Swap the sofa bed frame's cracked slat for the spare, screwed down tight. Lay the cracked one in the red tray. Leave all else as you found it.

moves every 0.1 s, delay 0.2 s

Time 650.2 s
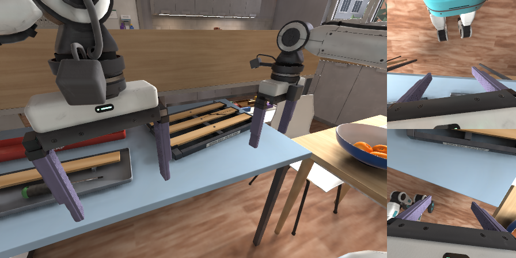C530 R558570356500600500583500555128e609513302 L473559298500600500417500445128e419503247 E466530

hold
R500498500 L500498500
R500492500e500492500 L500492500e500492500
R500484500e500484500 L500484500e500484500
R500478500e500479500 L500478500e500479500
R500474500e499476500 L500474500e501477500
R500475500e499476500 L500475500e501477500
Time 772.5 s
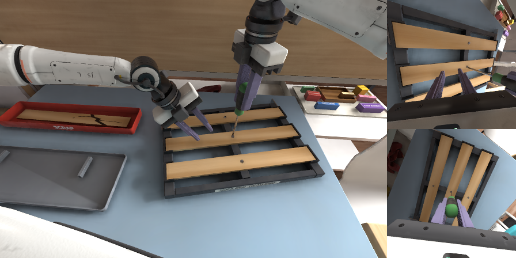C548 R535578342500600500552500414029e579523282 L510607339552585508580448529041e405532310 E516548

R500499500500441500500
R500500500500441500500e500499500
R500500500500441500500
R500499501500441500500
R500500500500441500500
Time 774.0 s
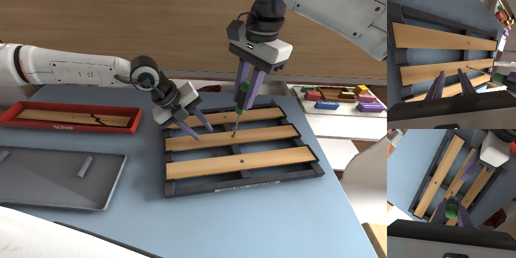C548 R535578342500600499431501573029e578525282 L510606339552585508580448529041e405532310 E516548

R500499500500441501500
R500500500500445501500
R501500500500465500500e500498500
hold
R499499500500498500500
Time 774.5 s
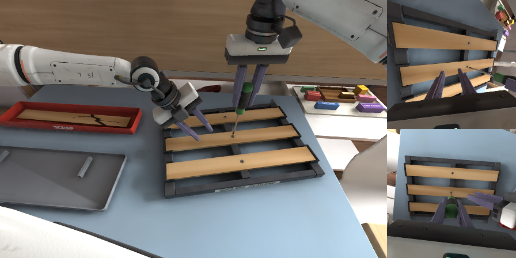C548 R535578342500600499401500485029e578525282 L510607339552585508580448529041e405532310 E516548

hold
R500500500
hold
R501502500
R500503500
R500506500500500499500
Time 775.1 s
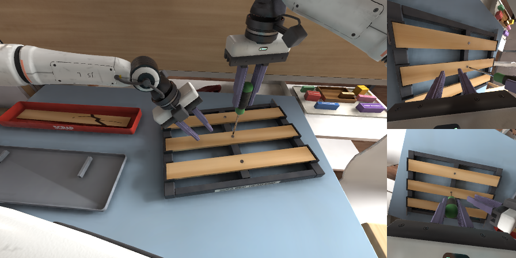C548 R535578342500600499401500483029e578525282 L510607339552585508580448529041e405532310 E516548

R500508500500501499500
R500506500500510500500
R501503500500521500500
R501503500500536500500
R500503500500550500500e501499500
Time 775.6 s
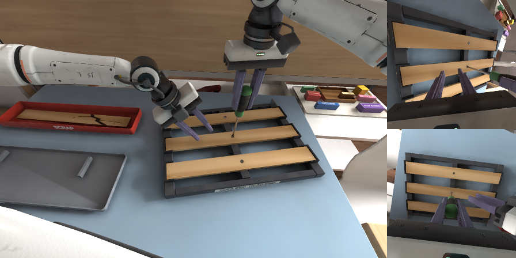C548 R535581342500600499400500499029e578527283 L510607339552585508580448529041e405532310 E516548

R500503500500557500500
R501503500499558500500
R501503500499557500500
R501503500499557499500e500499499
R501503499499558499500
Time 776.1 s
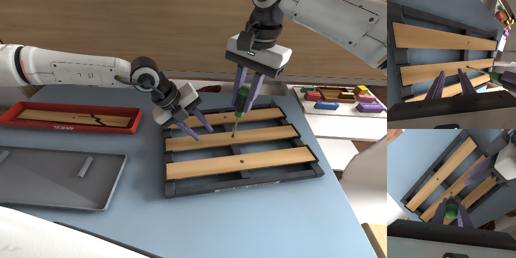C548 R535581342499600500446500584029e579527282 L510607339552585508580448529041e405532310 E516548

R501503499499558499500
R501503499499558500500e501499500
R501503499499558500500
R501503499498557500500
R501503499498557500500
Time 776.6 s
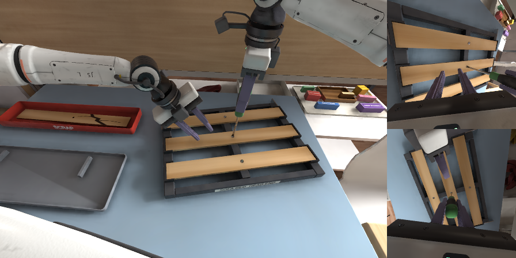C548 R535581342499600501549499587029e580526282 L510606339552585508580448529041e405532310 E516548

R501503499498558500500e499498500
R500503499499558500500
R500503499499558500500
R500503499499558501500
R501503499499557501500e500498500
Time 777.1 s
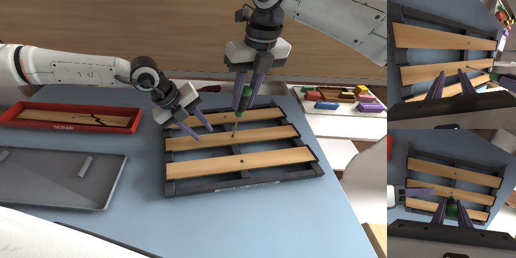C548 R535581342500600502600500498029e580525282 L510607339552585508580448529041e405532310 E516548

R500503499499557501500
R500503499499558501500
R500503499499558501500
R500503499499558501500e499498500
R499502499499553501500
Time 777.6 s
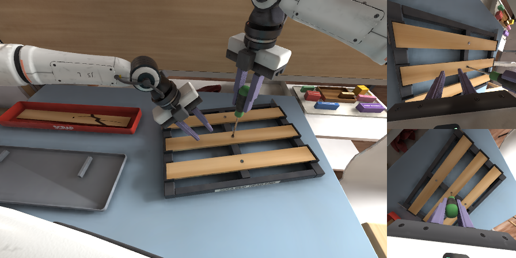C548 R535581342501600501545501411029e579525282 L510606339552585508580448529041e405532310 E516548

R499498499499533500500
R499493499500508500500
R500492499500478501500
R501495500500453501500
R500499501500443500500
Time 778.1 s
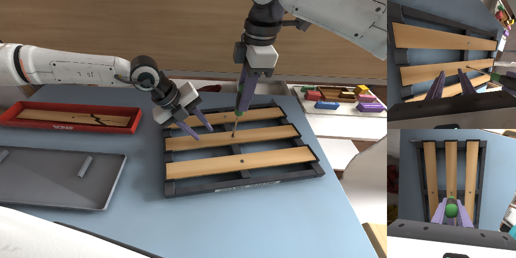C548 R535578342501600501511501401029e579523282 L510606339552585508580448529041e405532310 E516548

R500500501500442499500e499498500
R499499500500441499500
R500499500500441500500
R500500499500441500500
R500500500500441500500e500499500
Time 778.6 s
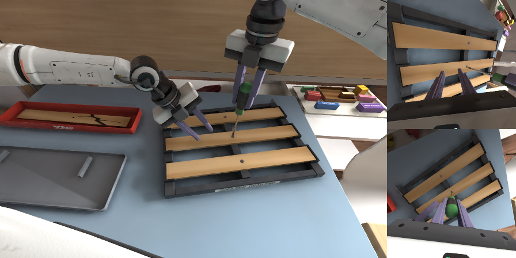C548 R535578342500600501594501465029e579524282 L510606339552585508580448529041e405532310 E516548

R500500500500441500500
R500499500500441500500
R500499500500441499500
R500500500500440499500e497499501
R500500500500440500500
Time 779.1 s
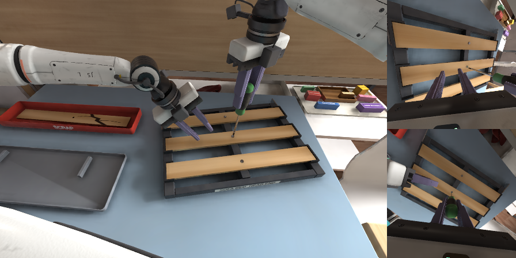C548 R535578342499600500573501569029e579525282 L510606339552585508580448529041e405532310 E516548

R500499500500441500500
R500500499500441500500
R500500500500441500500e499499500
R500499500500441500500
R500499500500441500500
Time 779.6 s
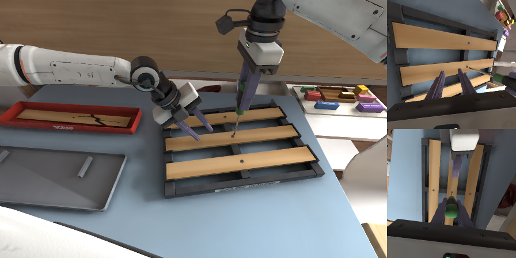C548 R535578342500600499470501595029e578525282 L510607339552585508580448529041e405532310 E516548

R500500500500441500500e499499500
R500500500500441500500
R500499500500440501500
R500499500500444501500
R500500500500466500500
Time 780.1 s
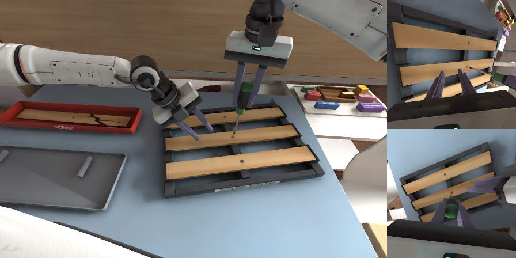C548 R535578342500600499401501514029e578525282 L510606339552585508580448529041e405532310 E516548

R500500500500488500500
hold
hold
R500501500
R500503500
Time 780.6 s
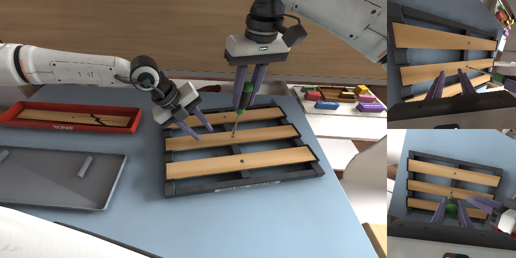C548 R535578342500600499401500483029e578526282 L510606339552585508580448529041e405532310 E516548

R500506500e502498499
R500507500500501500500e504500498
R500505500500509500500
R500504500500521500500
R500502500500537499500
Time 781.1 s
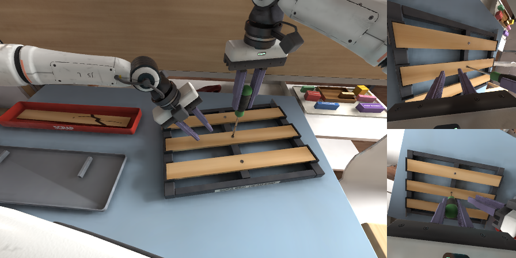C548 R535581342500600499401500489029e578527282 L510607339552585508580448529041e405532310 E516548

R500502500500550499500
R501502500500556500500e501500500
R501502500500557500500
R501502500500557499500
R501502500499557499500e499499500
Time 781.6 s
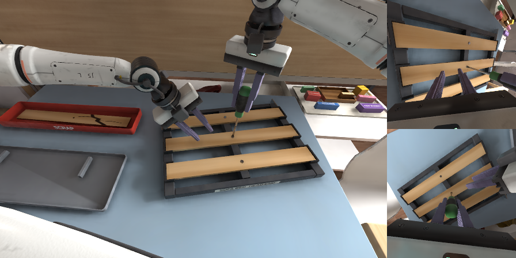C548 R535581342499600500429500571029e579527282 L510607339552585508580448529041e405532310 E516548

R501502500499557499500
R501502499499558499500
R501502499499558499500e501499499
R501502499499557500500
R501502499499557500500
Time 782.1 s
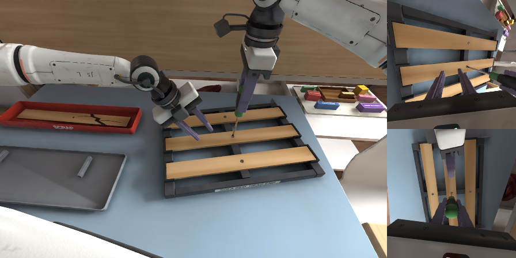C548 R535581342499600501530500596029e579527282 L510606339552585508580448529041e405532310 E516548

R501502499499557500500e500498500
R501502499498557500500
R501502499498557500500
R500502498499557500500
R500502498499557500500e500500500
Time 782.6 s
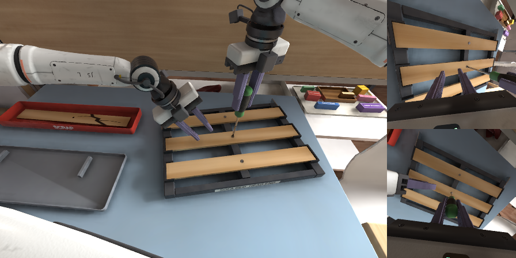C548 R535581342499600502598500519029e580526282 L510606339552585508580448529041e405532310 E516548

R500502499498557501500
R500502499498557501500e498498500
R499502499499557500500
R499502499499557500500
R500502499499557501500
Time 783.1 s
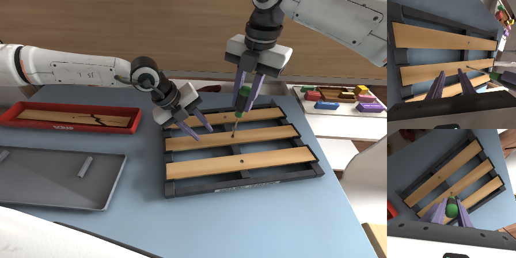C548 R535581342501600502563501422029e579525282 L510606339552585508580448529041e405532310 E516548

R500501499500553501500e502499499
R500497499500533501500
R499493500500508501500
R499492500499477501500
R500495500500453500500
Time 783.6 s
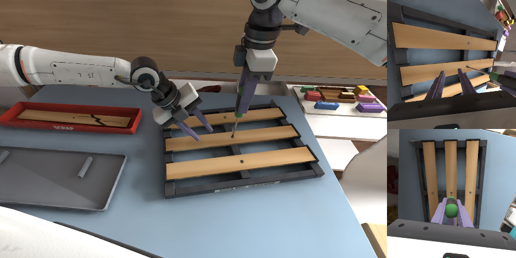C548 R535580342501600501498501400029e579525282 L510607339552585508580448529041e405532310 E516548

R500498500500443500500e500497499
R500500500500441499500
R500499500500441500500
R500499500500441500500
R501500500500441500500
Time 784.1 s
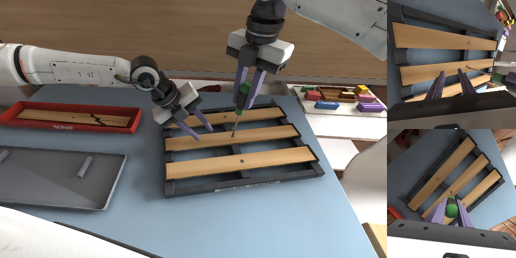C548 R535578342500600501584501445029e579524282 L510606339552585508580448529041e405532310 E516548

R500500500500441500500e501500499
R499500500500441500500
R500499500500441500500
R500500499500441500500e499498500
R500500500501441500500
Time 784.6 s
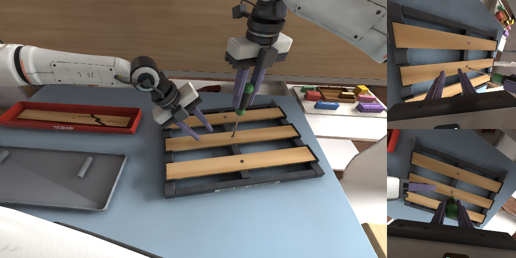C548 R535579342499600500586501551029e579526282 L510607339552585508580448529041e405532310 E516548

R500499500501441500500
R500499500500441500500
R500499500500440500500e498499501
R500500500500440500500
R500500500501441500500
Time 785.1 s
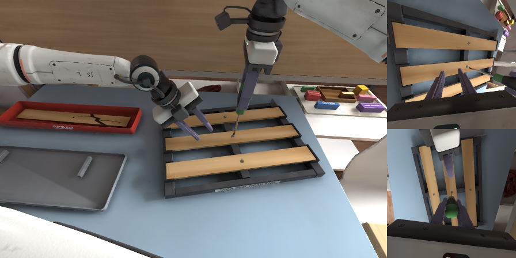C548 R535578342499600499491501600029e578526282 L510606339552585508580448529041e405532310 E516548

R500500500500441500500
R500499500500441500500e499498500
R500499500500441500500
R501499500501441500500
R500500500500445500500
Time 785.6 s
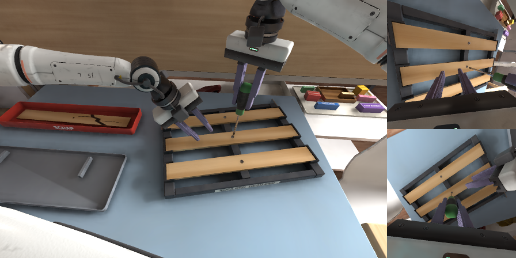C548 R535578342500600499407501536029e578526283 L510607339552585508580448529041e405532310 E516548

R500499500500465500500
Re501498499
R500500500500498500500
hold
hold
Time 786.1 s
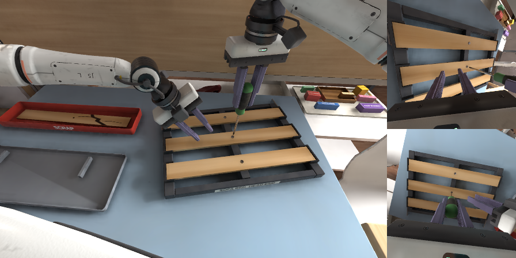C548 R535578342501600500401501483029e578526282 L510607339552585508580448529041e405532310 E516548

R500502500
R500504500
R500506500
R500507500500502501500
R500506500500510501500
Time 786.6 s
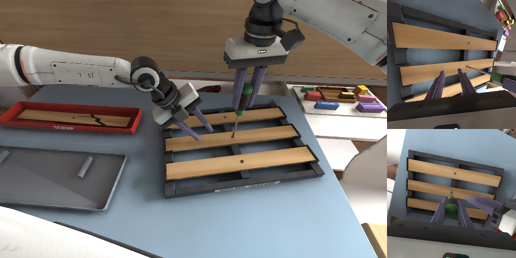C548 R535580342501600499401501483029e578527283 L510607339552585508580448529041e405532310 E516548

R500504500500520500500
R499504500500534500500e500498500
R500505500500547500500
R500505500500553500500
R500505500500553500500
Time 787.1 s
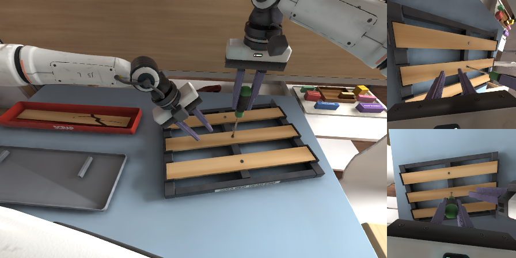C548 R535581342500600500405500532029e579527283 L510606339552585508580448529041e405532311 E516548

R500505500499553500500
R501505500499554500500e501501500
R501505500499554500500e501499500
R501505500499553500500
R501505499499553500500
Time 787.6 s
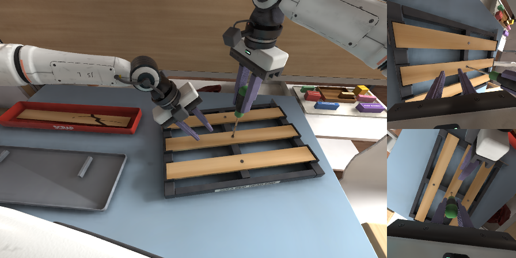C548 R535581342499600500477500597029e579527282 L510607339552585508580448529041e405532311 E516548

R500505499499554500500
R500505499499554500500e501502500
R501505499499553500500e501500500
R501505499499553500500
R501505500498554500500
